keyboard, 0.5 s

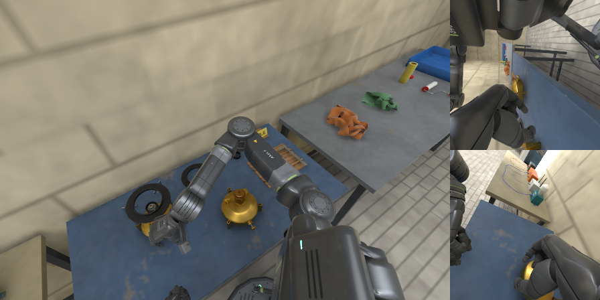R -227 719 244, 1 100 0, -99 1 -17, 19, tips 15 23 125, 15 70 126, 6 44 74, -10 40 66, -22 39 60. L -203 841 119, -17 70 69, -95 6 -30, 15, tips 15 -26 124, 15 -67 125, 6 -43 74, -10 -40 66, -21 -39 60. Base. Camera 939, -4 74 67, 100 5 0

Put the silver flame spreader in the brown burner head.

R> d8 f6 w18 k1 e2 j1 L> f1
